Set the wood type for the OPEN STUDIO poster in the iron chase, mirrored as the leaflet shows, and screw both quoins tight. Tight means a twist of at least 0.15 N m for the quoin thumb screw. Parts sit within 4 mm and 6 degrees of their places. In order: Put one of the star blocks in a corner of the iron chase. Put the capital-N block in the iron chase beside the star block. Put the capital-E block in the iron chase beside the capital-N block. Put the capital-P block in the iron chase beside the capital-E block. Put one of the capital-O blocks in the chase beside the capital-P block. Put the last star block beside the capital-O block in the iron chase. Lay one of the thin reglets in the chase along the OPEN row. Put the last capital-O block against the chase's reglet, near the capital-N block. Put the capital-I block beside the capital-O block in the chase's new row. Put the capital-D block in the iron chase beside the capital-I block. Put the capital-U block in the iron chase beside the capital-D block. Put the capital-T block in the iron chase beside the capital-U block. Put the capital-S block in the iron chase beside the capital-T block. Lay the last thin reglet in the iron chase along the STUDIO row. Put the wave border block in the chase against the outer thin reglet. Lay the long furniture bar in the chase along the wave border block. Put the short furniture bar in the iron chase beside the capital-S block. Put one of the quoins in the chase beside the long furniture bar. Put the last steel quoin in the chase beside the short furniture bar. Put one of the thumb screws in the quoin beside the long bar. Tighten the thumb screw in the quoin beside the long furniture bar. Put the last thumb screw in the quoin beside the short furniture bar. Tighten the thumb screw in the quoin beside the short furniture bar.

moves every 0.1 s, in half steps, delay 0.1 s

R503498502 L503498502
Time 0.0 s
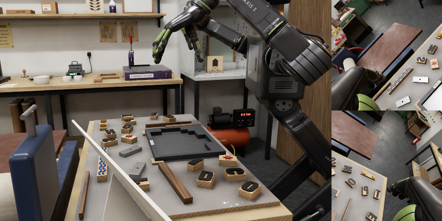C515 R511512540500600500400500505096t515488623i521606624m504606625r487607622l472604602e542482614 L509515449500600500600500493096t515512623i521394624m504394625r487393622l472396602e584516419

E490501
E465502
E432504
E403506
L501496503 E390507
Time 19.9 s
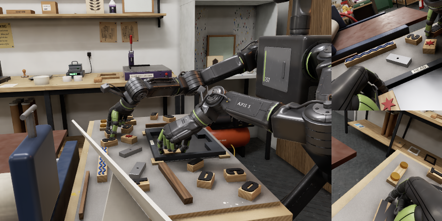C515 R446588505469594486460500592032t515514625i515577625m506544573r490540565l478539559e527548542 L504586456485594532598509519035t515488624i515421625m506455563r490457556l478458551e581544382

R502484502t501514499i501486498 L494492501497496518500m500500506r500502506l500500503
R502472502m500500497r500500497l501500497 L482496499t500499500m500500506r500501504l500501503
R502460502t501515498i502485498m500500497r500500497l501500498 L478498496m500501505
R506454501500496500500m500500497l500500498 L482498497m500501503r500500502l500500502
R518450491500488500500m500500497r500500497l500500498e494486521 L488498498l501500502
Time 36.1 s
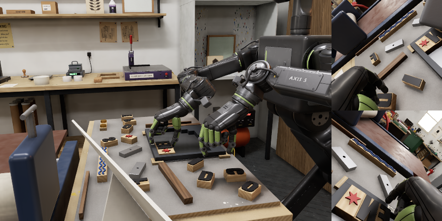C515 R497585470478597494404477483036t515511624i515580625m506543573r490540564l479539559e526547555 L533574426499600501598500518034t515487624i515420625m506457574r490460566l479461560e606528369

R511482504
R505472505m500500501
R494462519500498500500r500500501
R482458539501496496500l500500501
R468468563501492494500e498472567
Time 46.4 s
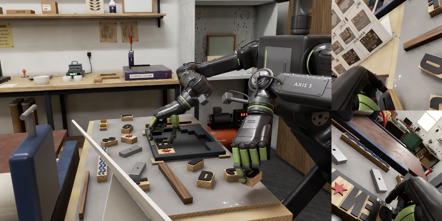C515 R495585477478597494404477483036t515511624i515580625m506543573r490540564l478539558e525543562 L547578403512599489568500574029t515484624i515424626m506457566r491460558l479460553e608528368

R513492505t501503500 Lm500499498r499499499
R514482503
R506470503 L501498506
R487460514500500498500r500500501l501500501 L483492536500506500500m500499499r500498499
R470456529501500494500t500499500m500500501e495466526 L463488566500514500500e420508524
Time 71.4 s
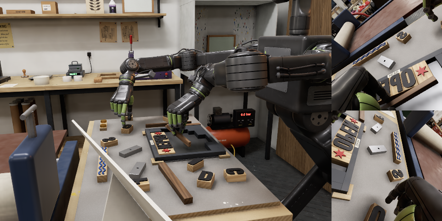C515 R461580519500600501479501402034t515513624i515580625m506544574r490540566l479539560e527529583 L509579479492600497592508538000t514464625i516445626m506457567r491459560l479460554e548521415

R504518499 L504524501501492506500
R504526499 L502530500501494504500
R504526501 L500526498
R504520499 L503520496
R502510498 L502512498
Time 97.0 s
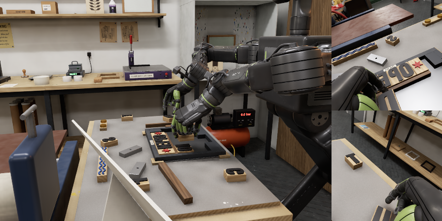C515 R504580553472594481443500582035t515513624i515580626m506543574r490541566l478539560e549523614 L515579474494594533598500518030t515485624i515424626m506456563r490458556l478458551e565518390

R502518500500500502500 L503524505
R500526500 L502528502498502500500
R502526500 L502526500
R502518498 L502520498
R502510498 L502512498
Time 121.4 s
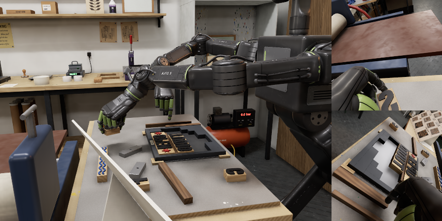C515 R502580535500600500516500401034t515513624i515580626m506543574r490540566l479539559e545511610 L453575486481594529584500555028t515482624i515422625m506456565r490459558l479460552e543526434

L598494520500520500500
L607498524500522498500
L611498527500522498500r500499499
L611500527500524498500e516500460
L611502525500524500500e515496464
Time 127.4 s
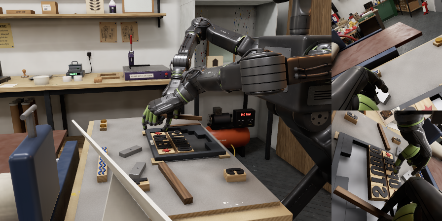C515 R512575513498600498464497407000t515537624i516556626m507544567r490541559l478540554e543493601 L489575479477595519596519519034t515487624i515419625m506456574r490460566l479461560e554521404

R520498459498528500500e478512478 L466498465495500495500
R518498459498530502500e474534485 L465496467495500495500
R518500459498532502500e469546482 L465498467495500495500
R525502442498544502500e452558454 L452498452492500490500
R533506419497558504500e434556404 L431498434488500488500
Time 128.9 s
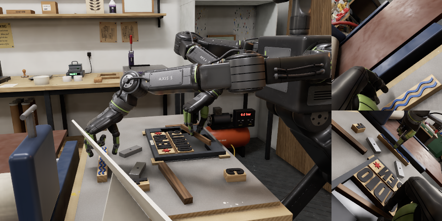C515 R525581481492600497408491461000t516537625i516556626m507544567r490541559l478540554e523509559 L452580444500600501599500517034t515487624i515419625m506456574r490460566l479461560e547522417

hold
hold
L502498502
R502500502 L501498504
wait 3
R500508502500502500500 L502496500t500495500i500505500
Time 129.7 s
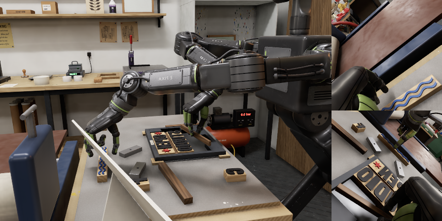C515 R525581481492600497408492461000t516537625i516556626m507544567r490541559l478540554e522509559 L452580444500600500599500517034t515487624i515419625m506456574r490460566l479461560e547522417

R498518502500504500500 L500498500
R500524500 L500506500i500505500
R502526500 L502516500t500496500i500505500
R502520500 L504522501t500496500
R500512500 L504524501t500499500i500502500
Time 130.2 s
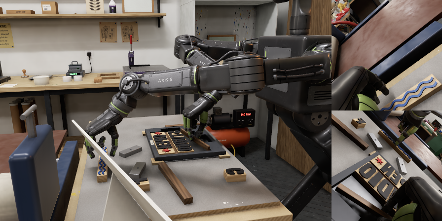C515 R524586481492600497408492462000t516537625i516556626m507544567r490541559l478540554e522513558 L452582444500600500599500517025t515482624i515426625m506456574r490460566l479461560e547523417

R498504500 L504518503t500495499i500506499m500500498r500500499l500500498
R498500500e500496498 L502510500500498502500t500498500i500503500m500500499r500499500l500500499
L502502500t500495499i500505499m500500498r500499498l500500498
Lt500501500i500497500m500500501r500500501l500500501
hold
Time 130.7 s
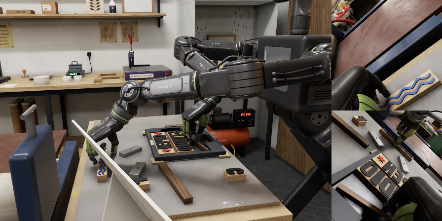C515 R524588480492600497408492462000t516537625i516556626m507544567r490541559l478540554e522513557 L452586444499600500598501518018t515477624i516431625m506456573r490459565l479461558e547525418

Lm500500502
R502498502500500502500t501505499i501495499 Lt500496501i499504501
R502498502497500506500t500502500i500498500 L502500500t500499500i500502500
R504498503496500511500t500499500i500501500 L502502500t500494499i500506499m500500499r500500499l500500499
R506492503492500519500t500497500i500503500 Lt500495500i500506500m499500500r499500500l501500500
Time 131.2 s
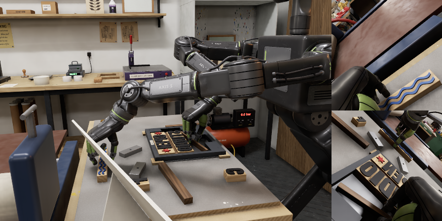C515 R523588481490599496408490462000t516536625i516557627m507544567r490541559l478540554e522514557 L452587444499600500598501518017t515475624i515431626m506457574r490460566l479461559e547525418

R508488501489500528500t500494500i500505499 Lt500497500i500503500r500500501l500500501
R511486504484500544500t500488500i499512499m500500502r500500502l500499502 Lt500503500i500504500m500500501r500500501l500500501
R513490508480500553500t500491499i499510499m500500505r500500503l501498503e499554471 Lt500498499i500503499e499500504
R502494523482500543500t499495500m500500505r500500504l501498503e500552498 Lt501493499i501507498m500500498r500500497l500500498
R487500536489500524500i500501500m500500505l501499502e501524527 Lt501488498i502510497m500500497l501500497
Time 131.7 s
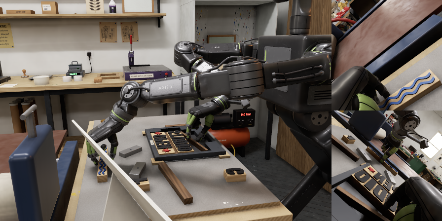C515 R524585481460590484417457465015t516526625i515567625m507543569r490541561l478539556e521521552 L452587444499600500598501518013t515474624i515436625m506457574r490460566l479461560e547526418

R477502536496500511500m500500502r500500502l500500502e502500535 L504486503m500500497r500500497
R475500524500500502500m500500502r500500502e500484533 L502472502i501510497m500500497r500500497l501499497
R478500508 L502458500m500500497r500500497
R484498497l500501501 L506450501m500500497r500500497l500500498e501472494
R487498494r500499501 L521446510m500500497r500500497l500500498e509462483
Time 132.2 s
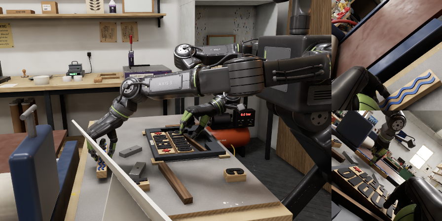C515 R518585487451585480422447468016t515525625i515568625m507543574r490541565l478539559e522522559 L452583444499600500598500518011t515472624i516437625m506457570r490460562l479460556e547523417

R489498494 L539452519
R495498495r500499501 L556462529m500500497r500499497l500499498
R499498496 L567474533
R506498499t501501499l501500500 L574486538m500500497l500499498
R512494500 L578492541
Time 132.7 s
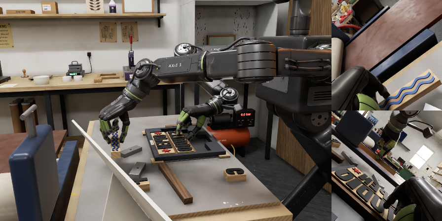C515 R516585486451585480422447468017t514524625i515568625m507543574r490540566l478539559e522521559 L463572450499600500598501518011t515472624i516437625m506456565r490459558l478460553e551514409

R512482502 L581494544t500489497m500499498r500499499l500499499e514480480
R507470505 L585496544
R500460522501494496500e504452542 L587496547
R496456544504488489500 L587498547t501490497m500499500r499498499
R491462572510480481500 L587498547
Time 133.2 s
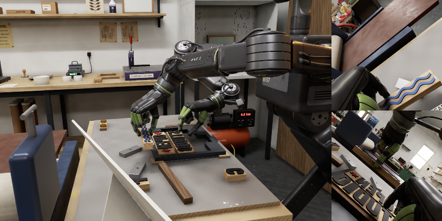C515 R517580488452585480422448466016t515525624i515568625m507543574r490540566l479539559e522517563 L485571461499600500598501518011t515472624i515436625m506455563r490458556l478458551e555510403

R489474594513474476500e567424665 L587498549e497492504
R489486612517468473500e599428677 L585500548e494490511
R491492616520466471500e622456667 L583504546e489496514
R494494597515470476500e609484626 L567508535e491500515
R495494572512476482500e581492578 L547508523500500500500
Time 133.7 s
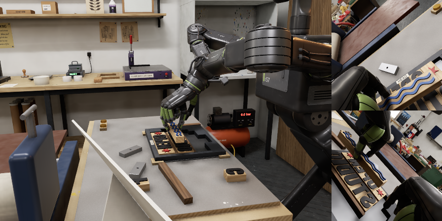C515 R515575513476596484424471441016t515525624i515568625m507543574r490540566l479539559e542500603 L507572473499600500598501518011t515472624i515436625m506455563r490457556l478458551e555508404

R493496560513480486500e560488548 L537508517
R491496557513482486500e552498538 L538508515
R493496558514482488500e548516539 L537510517
R497496560514482488500e541522532 L539512519
R498496557514482488500e532526526 L537514519
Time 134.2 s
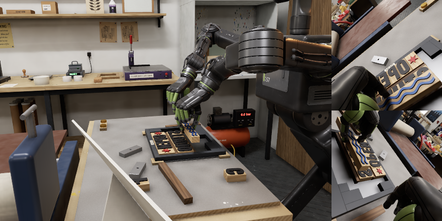C515 R513574532492599492434489426016t515525624i515568625m507543574r490540566l479539559e560500619 L518575478499600500598501518011t515472624i515436625m506455563r490457556l478458551e552509408

R497498546512484490500e521528518 L534514516
R500498533509488494500e516518513 L524512511
R501498514505492497500e507508505 L514506503
hold
R502498498502500500500
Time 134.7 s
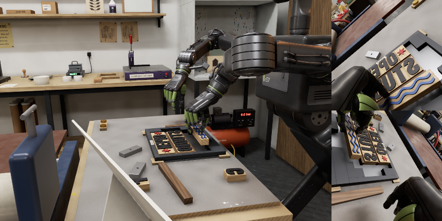C515 R512574543500600500443500418016t515525624i515568625m507543574r490540566l479539559e566506624 L525579482499600500598501518011t515472624i515436625m506455563r490457556l478458551e550511412

hold
hold
hold
hold
R505498497
hold
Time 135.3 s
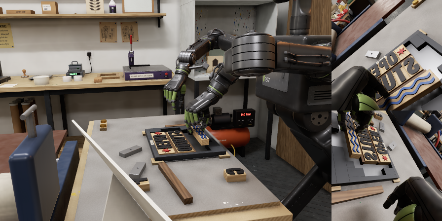C515 R512574543500600500443500418016t515525624i515568625m507543574r490540566l479539559e566505624 L525579482499600500598501518011t515472624i515436625m506455563r490457556l478458551e550511412

hold
hold
L503508494504500501500
L503516493508498499500
L503520493508498499500
L503518496
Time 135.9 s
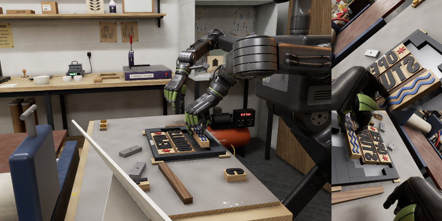C515 R513574543500600500443500418016t515525624i515568625m507543574r490540566l479539559e566506624 L526581482499600503598500519011t515472624i515436625m506455563r490457556l478458551e551513410

R502496498 L503512494
L503504493
L503504494498500500500t502489498
L503508496496500499500
L502510498494500499500
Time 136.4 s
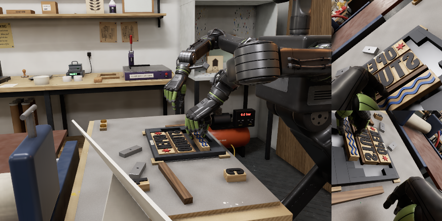C515 R513574543500600500443500418016t515525624i515568625m507543574r490540566l479539559e566505624 L526584481499600504598500519011t515472624i516436625m506455563r490457556l478458551e551516409

L502510500
L502510500496500499500
L502506500
hold
L502498498
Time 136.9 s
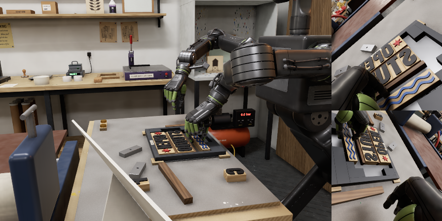C515 R513574543500600500443500418016t515525624i515568625m507543574r490540566l479539559e566505624 L526587481500600500598500519011t516472624i516436625m506455563r490457556l478458551e550517411

hold
hold
L502498498499500504500t500494499i500505499
L504498499499500506500t501500500i500501500
L506498499499500506500t500502500i500498500
L506498499498500510500
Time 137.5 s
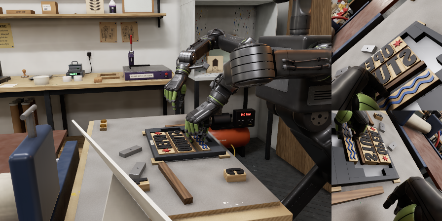C515 R513574543500600500443500418016t515525624i515568625m507543574r490540566l479539559e566505624 L526587481498600500598502519012t516472624i515436625m506455563r490457556l478458551e550517411

L508494499495500526500e489500524
L510488500490498541500e480502541
R502498498 L514486503490498553500e475514558
L512490502490500555500e475524569
L498494500493500537500
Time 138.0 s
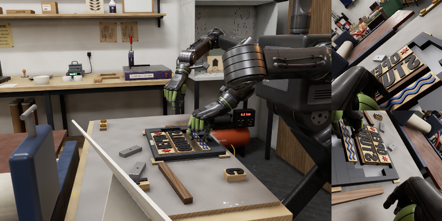C515 R513574543500600500443500418016t515525624i515568625m507543574r490540566l479539559e566505624 L527585481470595494593530518015t516474624i515434625m506455563r490457556l478458551e546519420

L483496495m500501503r500502502l500501502
L479500492
L483498493r500501502
L489498496
hold
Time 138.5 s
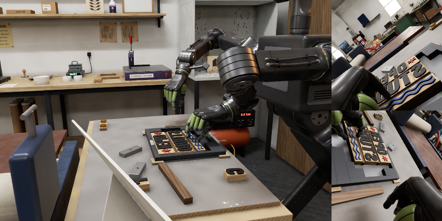C515 R513574542500600500443500418016t515525624i515568625m507543574r490540566l479539559e566505624 L523584480455589492587546517015t516474624i515434625m506456565r490459558l478459553e545520423

L506496501
L514492501
L512482500
L505470497i500499500m500501503r500501504l501500502e502478498
L497460481501500496500m500502504l500500503e511460474
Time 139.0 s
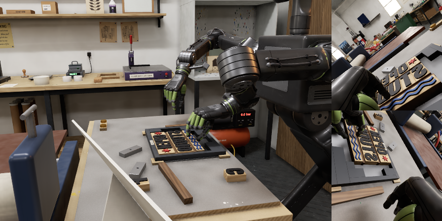C515 R513574543500600500443500418016t515525624i515568625m507543574r490540566l479539559e566505624 L523582481455589491587546517015t516475624i515434625m506456565r490458558l478459553e545519423

L489458461501500492500i500499500m500502504r500500504l501501505e523452439
L481466437502502488500t499500500m500501503r500499503e543452412
L475480418503502482500m500500502r500500502l501501503e562458398
L469490405506500479500m500500502r500500502e578466386
L466494396506500479500e589472392
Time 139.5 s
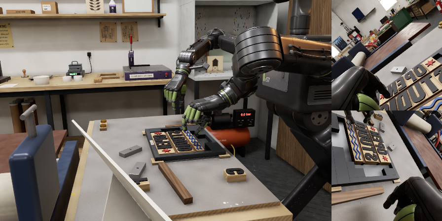C515 R513574543500600500443500418016t515525624i515568625m507543574r490540566l479539559e566505624 L520575471462592493591539517014t515474624i515432625m506458570r490459564l479460558e554508406

L465498392504502478500m500499502r500501501e595478406
L465498392504502476500r500501501e592484423
L465496394504502476500e582486440
L464494396504500476500m500499501
L467498404504500480500m500499501
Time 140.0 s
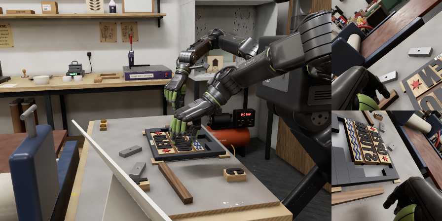C515 R513574542500600500443500418016t515525624i515568625m507543574r490540566l479539559e566505624 L510574440484599497597516517015t515475624i515432625m507457573r490460566l479461559e577502383

L472498420503502484500e535514476
L483498440502502488500e521516486
L489498459502500490500e509508494
L495496481
hold
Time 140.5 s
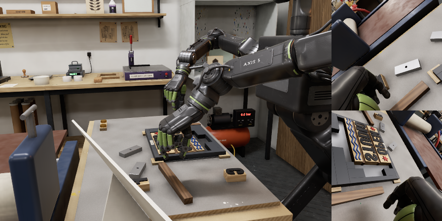C515 R513574542500600501443500418016t515525624i515568625m507543574r490540566l479539559e566506624 L504574421499600501598501517015t515475624i515432625m507457574r490460566l479461559e586504377

L502498500
hold
Li499500500
Lt500504501i499494502
Lt500515502i499482502
Lt500528500i500473500
Lt500531498i501471497
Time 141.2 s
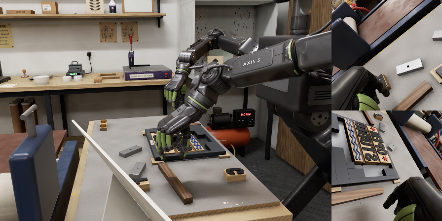C515 R513574542500600500443500418016t515525624i515568625m507543574r490540566l479539559e566505624 L503574420500600500598500517025t515480626i514424627m507457574r490460566l479461559e586504377

Lt500523497i501480497
hold
hold
hold
hold
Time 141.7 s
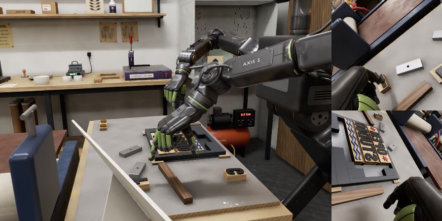C515 R513574542500600500443500418016t515525624i515568625m507543574r490540566l479539559e566505624 L503574420500600500598500517071t515512623i515396624m507457574r490460566l479461559e586504377

hold
Ri500501500
Rt499493502i499509502
Rt499481503i499522502
Rt500470500i500528499
Rt501471497i501526496
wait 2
